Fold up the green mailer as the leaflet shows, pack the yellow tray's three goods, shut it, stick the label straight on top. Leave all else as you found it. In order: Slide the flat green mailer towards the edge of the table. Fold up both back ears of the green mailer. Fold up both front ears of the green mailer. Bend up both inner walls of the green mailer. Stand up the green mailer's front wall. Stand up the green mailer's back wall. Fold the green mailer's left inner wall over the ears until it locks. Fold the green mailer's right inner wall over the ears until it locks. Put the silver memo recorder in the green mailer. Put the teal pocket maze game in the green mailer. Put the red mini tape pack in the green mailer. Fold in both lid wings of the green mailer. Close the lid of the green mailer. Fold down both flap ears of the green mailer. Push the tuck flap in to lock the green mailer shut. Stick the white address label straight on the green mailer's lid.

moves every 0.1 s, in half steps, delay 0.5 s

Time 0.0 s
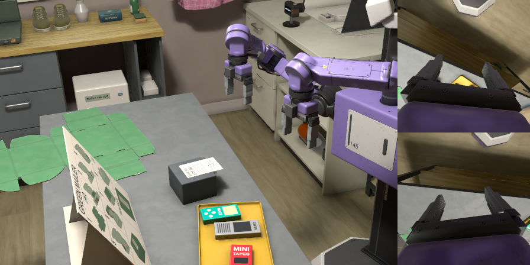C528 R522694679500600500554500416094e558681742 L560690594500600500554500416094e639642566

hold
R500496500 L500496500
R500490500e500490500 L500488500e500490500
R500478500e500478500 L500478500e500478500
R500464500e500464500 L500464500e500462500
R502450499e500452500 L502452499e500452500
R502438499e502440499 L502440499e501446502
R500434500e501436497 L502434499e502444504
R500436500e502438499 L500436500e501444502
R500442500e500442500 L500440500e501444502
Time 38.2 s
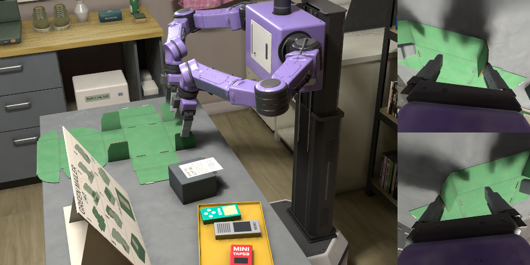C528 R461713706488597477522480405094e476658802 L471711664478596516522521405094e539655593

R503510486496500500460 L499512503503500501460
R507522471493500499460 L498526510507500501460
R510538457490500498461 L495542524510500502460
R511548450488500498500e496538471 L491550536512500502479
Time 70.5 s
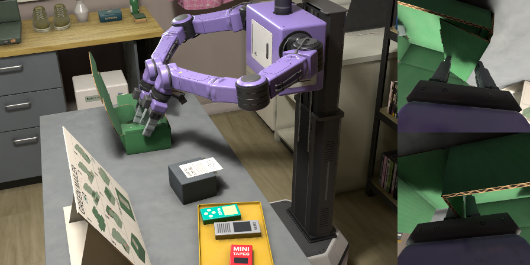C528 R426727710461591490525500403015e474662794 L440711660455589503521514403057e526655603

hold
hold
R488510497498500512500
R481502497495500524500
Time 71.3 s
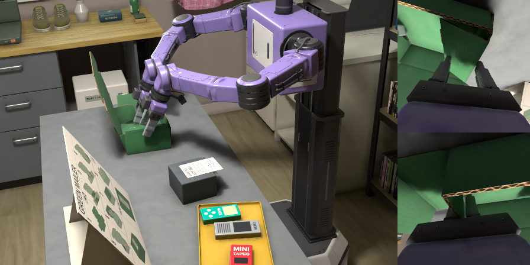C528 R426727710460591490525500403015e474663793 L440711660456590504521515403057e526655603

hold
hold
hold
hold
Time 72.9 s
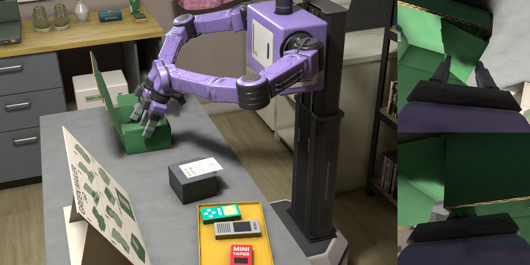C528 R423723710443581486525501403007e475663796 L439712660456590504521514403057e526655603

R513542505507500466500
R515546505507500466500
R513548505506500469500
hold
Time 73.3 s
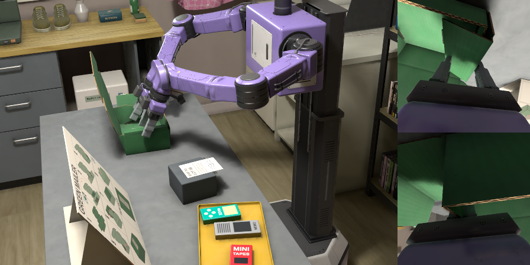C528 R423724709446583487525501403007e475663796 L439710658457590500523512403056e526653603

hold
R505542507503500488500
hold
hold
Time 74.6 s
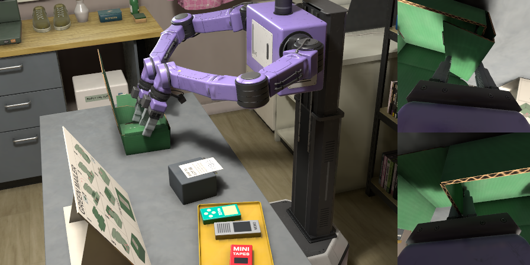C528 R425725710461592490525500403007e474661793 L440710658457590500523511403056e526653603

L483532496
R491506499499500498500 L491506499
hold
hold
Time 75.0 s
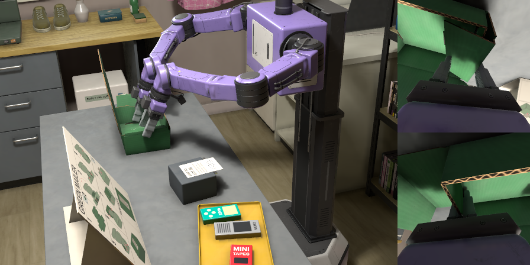C528 R425725710461592490525500403007e474661793 L440711658457590499523510403056e525653604

hold
hold
L497506499503500501500
R497506499 L499506498
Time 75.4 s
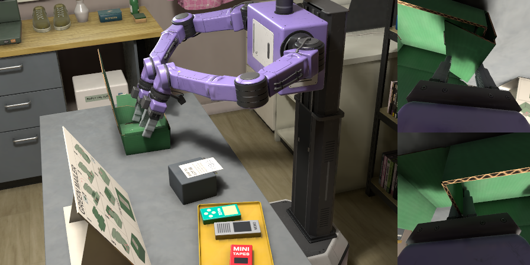C528 R425725710461592490525500403007e473661793 L440711658458591497524508403056e525654604

L499504498514502503500
L501500497529502503500
R499512498500500500500 L501498497543504504500
R499518498 L501494497552504504500
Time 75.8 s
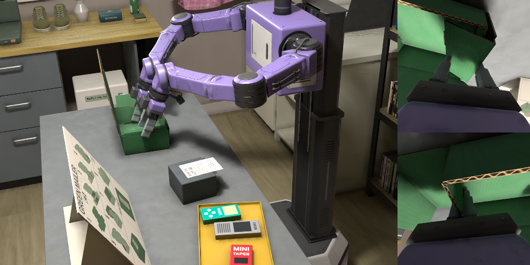C528 R424725710461592490525500403007e473660793 L439711658457590498523509403056e525654604

R500526500499502503500 L500492496554504505500
R500532500 L500488496554504505500e553532467
R501540502499502503500 L500490496543502504500e542526476
R503548501500504504500 Le525520487
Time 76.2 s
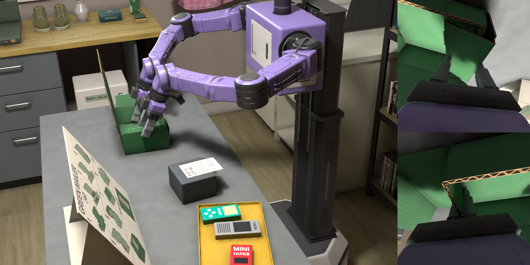C528 R424725710461592490525500403007e473660793 L439710658456590506522517404056e528655601

hold
R502550504500502504500 L494502501
hold
hold
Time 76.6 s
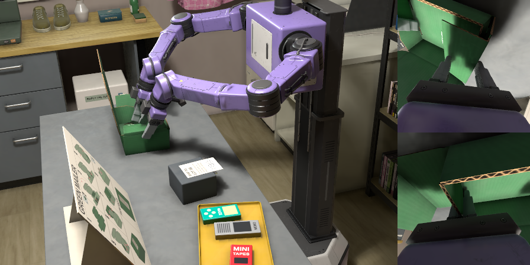C528 R424725710461592490524500403007e473660793 L440709658455584529520541411056e534658597

hold
hold
hold
L492506501
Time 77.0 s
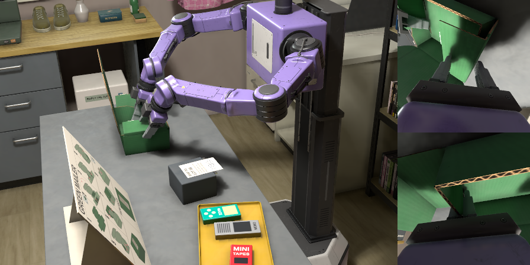C528 R424725709460591489523499403007e473661793 L440708657454580538519551416056e538660595

L490508502
L488510503
hold
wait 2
R502540506 L488512503488500498494
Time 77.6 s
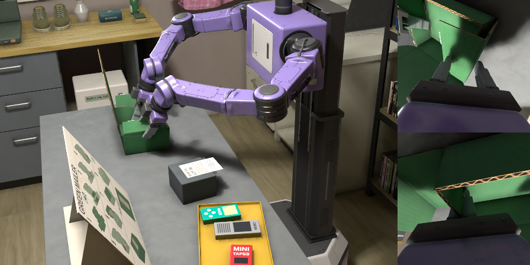C528 R424725709460591489523498403007e473661793 L440708657454580538519551416056e537660595

R502534506e503516503 L484518504474498496500
R502532506 L483520507464498496500
L483524507459496496500
L487524505457496496500
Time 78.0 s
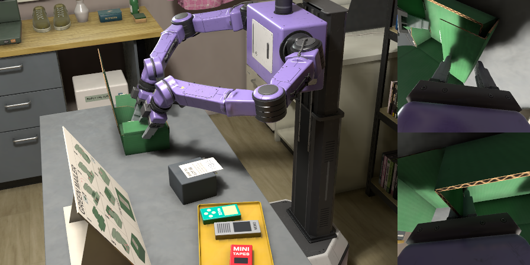C528 R424725709459591489523498403007e473661793 L440709657454580538519551416056e537660596

L486524504458496498500
L487526501461498499500
L487528501465498500500e464496533
L489522500476500499500
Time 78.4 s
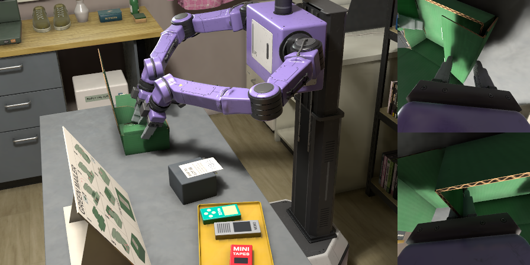C528 R424725709459591489523499403007e474661793 L438710658455584530520542412050e534659597

L492516501487500499500
hold
L496506500
hold
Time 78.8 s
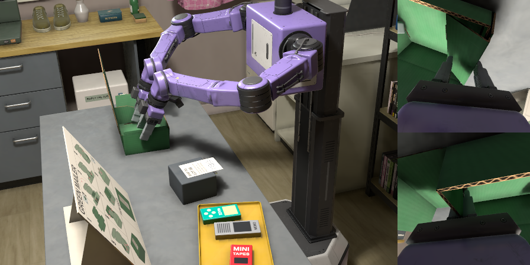C528 R424725710459591489523499403007e474661793 L437714659456590507522518404050e525655604

hold
L491516495494500501500
L485528491487500501500
L483536485485500500500
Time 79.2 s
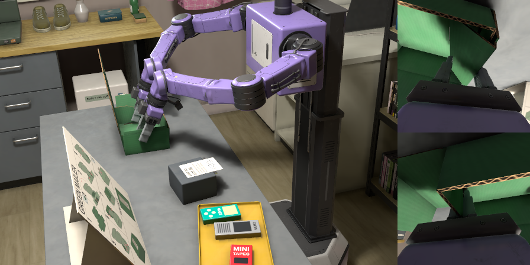C528 R424725710459591489523499403007e474661793 L436716659456590499522510403050e523656606

L482536484486500502500
L486528487
hold
hold
hold
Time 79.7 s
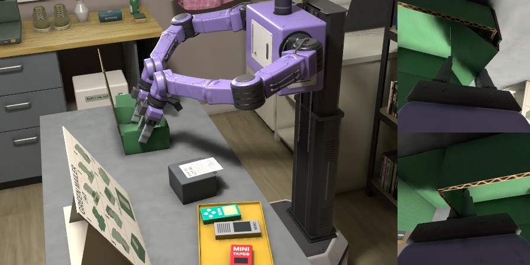C528 R424725710459591489523499403007e474661793 L435718658456590496522507403050e522656607

hold
L495506493501500502474
L495510489504500505500
L495512483505498507500
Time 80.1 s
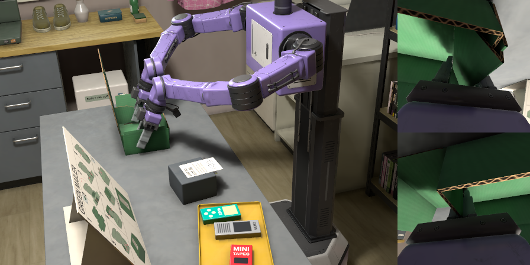C528 R424725710459591489523499403007e474661793 L434722656455589492522502403050e521657608

L496512486506500508500
R502532504 L496518486497498503497e508514494
L496528484489500500500
L496536484484500498500
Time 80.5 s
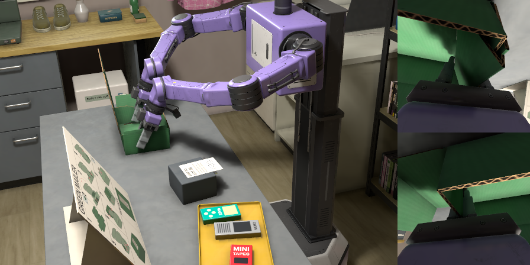C528 R425725710459591489523499403007e474661793 L434722656455589491522502403029e521657608

L496542484481500497500
R495504498 L495504498502500499500
L494502501
hold
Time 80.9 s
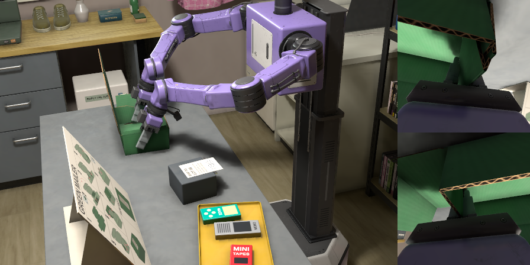C528 R424725710459591490522499403007e474661793 L434723655452588493522505403023e523658606

hold
hold
R498518501 L498528490483500501500
R501528502500502500500 L502548484470500500500
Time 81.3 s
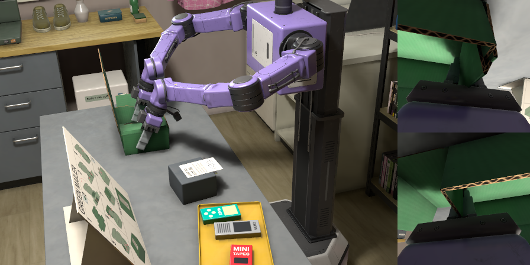C528 R424725710459591490522500403007e474661793 L434723654454588490523501403022e522658607

R501530502 L502552484471500497500
hold
R503530501 L500544489490500502500
Le503526501
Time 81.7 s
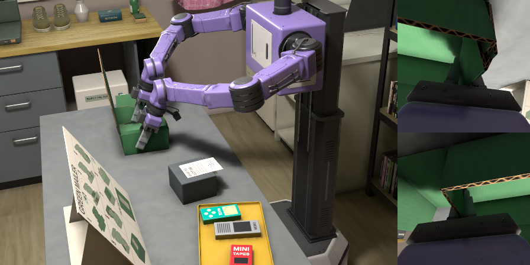C528 R424725710459591490523500403007e473661793 L434723654453588491522502403022e523658607

hold
hold
hold
hold
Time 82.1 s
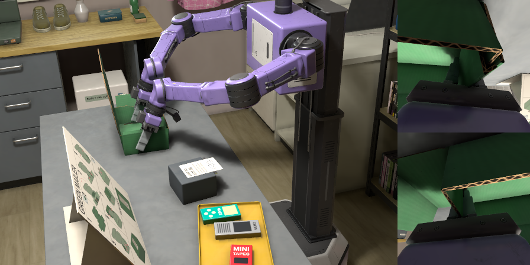C528 R424725710459591491521500402007e473660792 L434724653456587480522489403024e519657610

R502526499500498500508
R502522499
R497514499
R497512499501500502500
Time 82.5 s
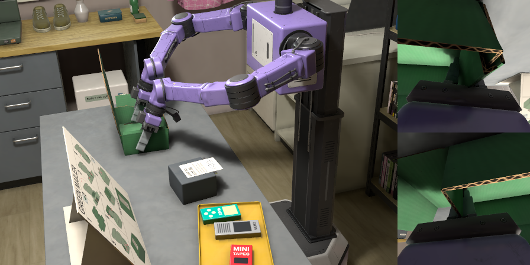C528 R424725710459591491521500402007e473660793 L434724653456587479523488403024e519658611

hold
hold
hold
L497538499508500508494
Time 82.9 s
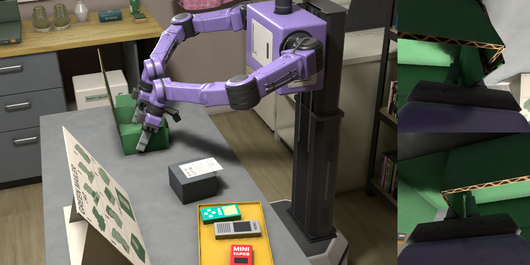C528 R425726710460591490522499402015e473661793 L434724653456588479523489403023e519658610

L496538502517500510500
L497538503517502510500
hold
L497538497503502507497
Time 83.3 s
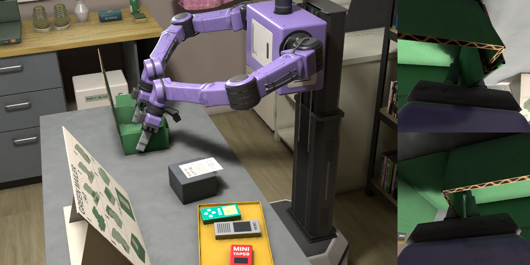C528 R425726710460591491522500402015e473661793 L434724653456588479523488403023e519658610

hold
hold
R490498498500500504500e502506506
R488486497499498507500
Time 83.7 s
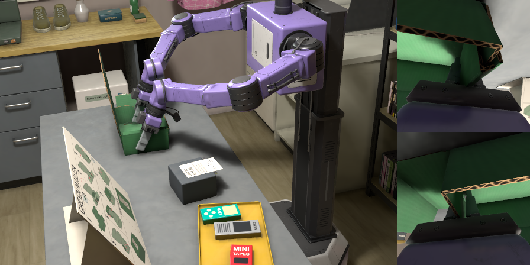C528 R425726710460591491522500402015e473661793 L434724653455588486523497403019e521658609

R486484497
hold
hold
hold
hold
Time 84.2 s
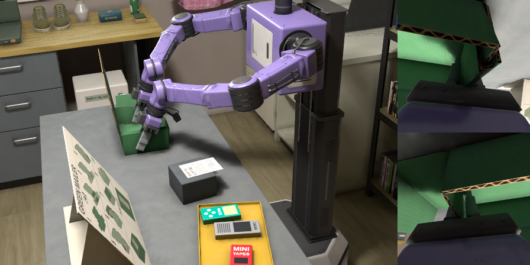C528 R425726710460591491522500402015e473661793 L434724653455588487523498403018e521658608

R495504498
hold
hold
R492506497
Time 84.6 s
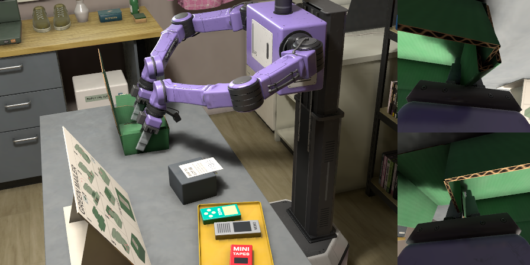C528 R424724710457590490523500403015e474661794 L434724653455588487523498403018e522658608

R490508496
hold
hold
hold
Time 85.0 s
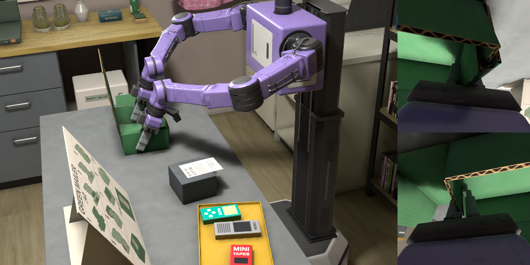C528 R424724710457590490523500403015e474660794 L434724653455588487523498403018e522658608

R494506496501500497497
R494506496501500497496
hold
R495504498500500500497
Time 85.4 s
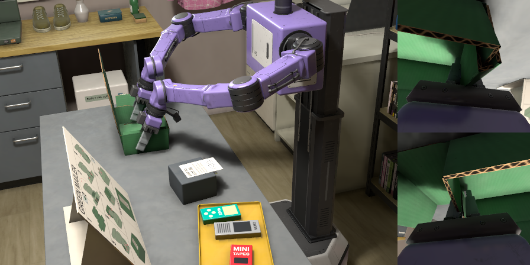C528 R423724710457590490523500403015e474661793 L434724653455588487523498403018e522658608

hold
hold
hold
hold
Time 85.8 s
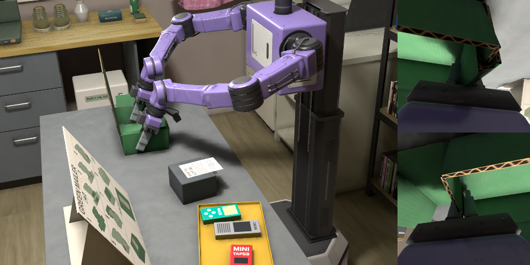C528 R423724710458590490523500403011e473661793 L434724653455588487523498403018e522658608

L497522497
L497508499
R495512498 L497504499
R495518498
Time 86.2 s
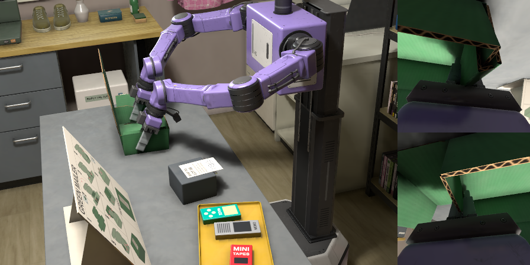C528 R423724710458590490522500403007e473661793 L434724653454588487523498403018e522658608

R496526500
R496534502
R496542502
R497548503
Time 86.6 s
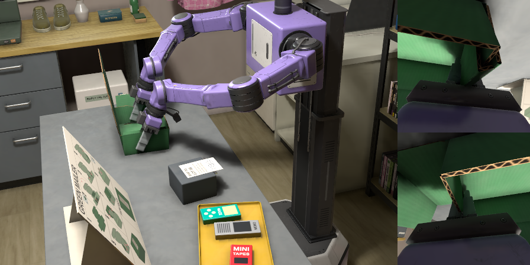C528 R423724710458590490523500403007e473661793 L434724653455588487523498403018e522658608

R496538500499500498496 L496514500
R494538502 L496524500
L496532500
L496540500
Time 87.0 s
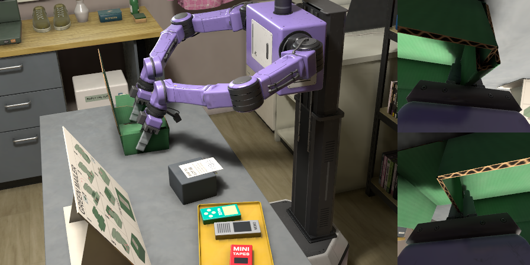C528 R423724710457590490523499403008e473660793 L434724653454588487523498403018e522658608

L497542499
hold
hold
hold
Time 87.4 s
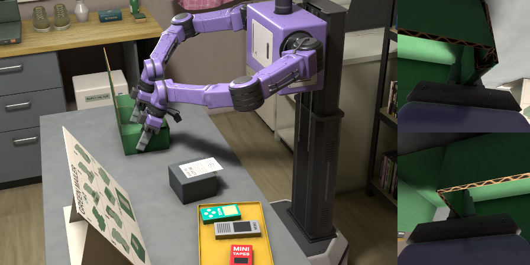C528 R423726710457590489522499403007e473661793 L434724653453587487523498403017e522658608

hold
hold
L495544498
L495550498
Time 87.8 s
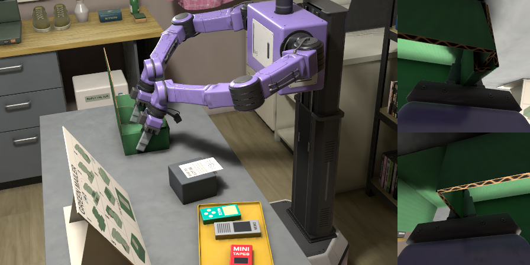C528 R423726710457590490522499403007e473661792 L434725653453588487523498403018e521658608

hold
L495550498
hold
hold
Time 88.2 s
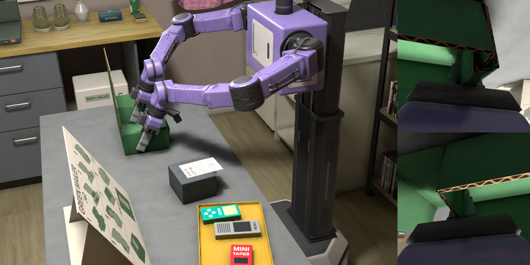C528 R423726710457590490522499402007e473661792 L434725653454588487523498403018e521658608

L496534495491502504506e503518501
L495522493486502504500
L496520491484502503500
L494522492484500504500
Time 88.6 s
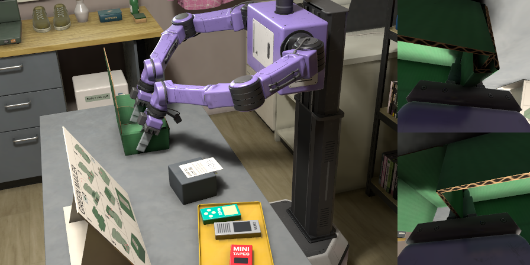C528 R423726710457590490522499402007e473661792 L434725653454588488523498403018e521658608

L495530493486500504500
L496538495488500503500
L496540495
hold
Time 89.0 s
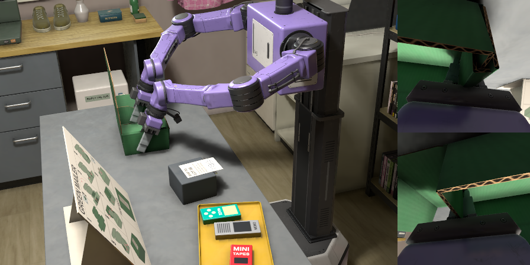C528 R423726710457590490522499402007e473661793 L435725653455588485522494403024e521658609

hold
hold
L494542496
L494548496
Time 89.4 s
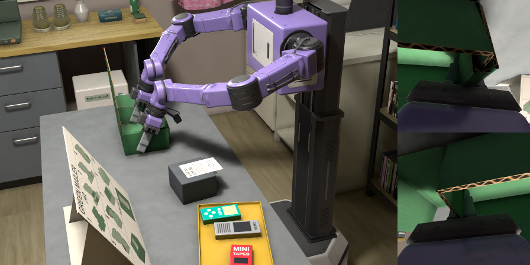C528 R423726710457590490522499402007e473661792 L435725652456588481522490403024e520658610

L494552496
L494556496
L494558496
hold
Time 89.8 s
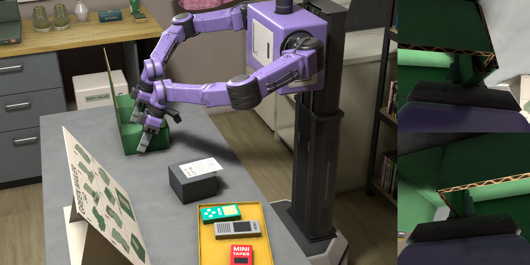C528 R423726710457590490522499402007e473661792 L435725652457588481522490403024e520658610

hold
hold
R490510498
hold
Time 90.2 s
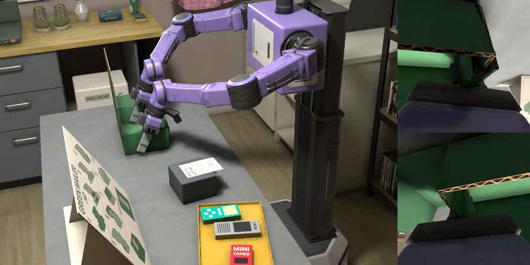C528 R423726710457590490522499402007e473661792 L435726652457588481522490403024e520658610

hold
hold
R492508497
hold
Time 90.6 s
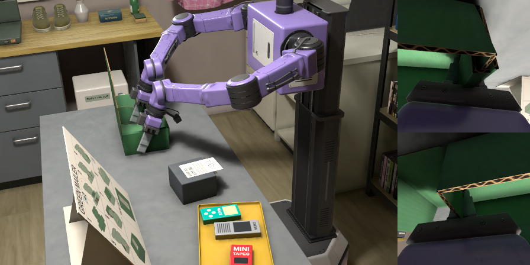C528 R423726710457590490522499402007e473661792 L435726653458589482522490403024e519658610

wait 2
R492508497499500498540
R492508497499500498540
R492508497499500498540
R492508497502500499518
hold
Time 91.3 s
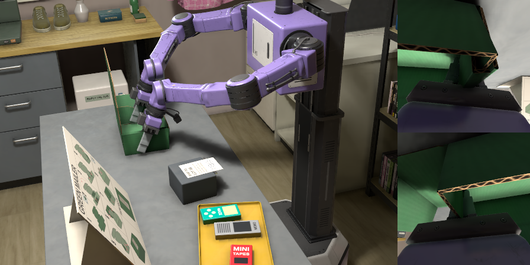C528 R423726710457590490522500402007e473661792 L435726653458589482522490403024e520658610

hold
hold
R493506499 L491544495501498513500
R494502501 L487528499513498516500
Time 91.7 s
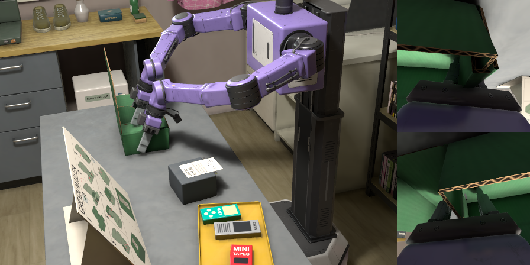C528 R423726710457590490522499402064e473661792 L435726653458589482521490403024e520658610

R495476504501500491500 L485520500519498518500
R495438509503500481500 L486520497
R497408519500498470500e498458512
R501394532496498460500e504456524
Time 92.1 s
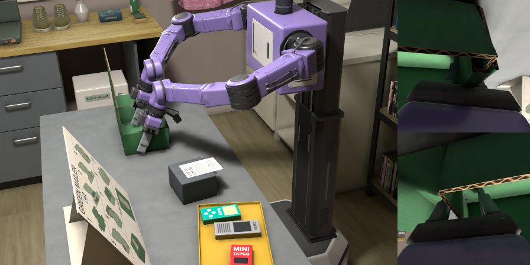C528 R423726710457590490522500402064e473660792 L435726653458589482521491403024e520658610

R496412558492498460500e510466544 Le506514498
R487442586491498463500e519480561
R475476610492498471500e526494572
R467496623492498475500e531506574
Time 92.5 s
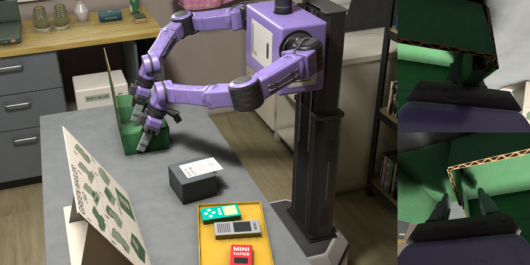C528 R423720711462592491522499402064e473658793 L434725654454588490522500402024e522658608

R473532594
R484570544499500492500
R497600493503500497500
R504612464e489540468
